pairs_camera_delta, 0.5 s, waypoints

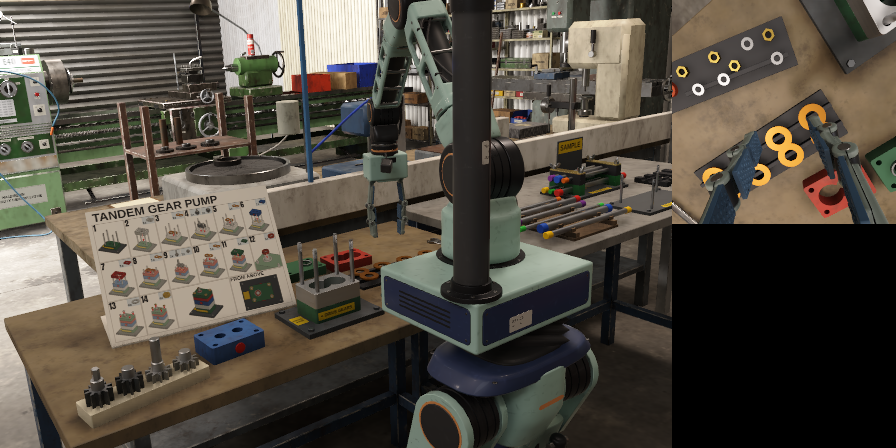R 126 7 1615, 5 96 27, -97 11 -21, 56. Base. Camera 608, -5 -96 -27

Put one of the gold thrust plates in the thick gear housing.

position x=-54 y=+56 z=+51 rotation rx=-0.3 ry=-17.9 rz=-4.8 | base forward=+0 left=+0 turn_left=+0.0
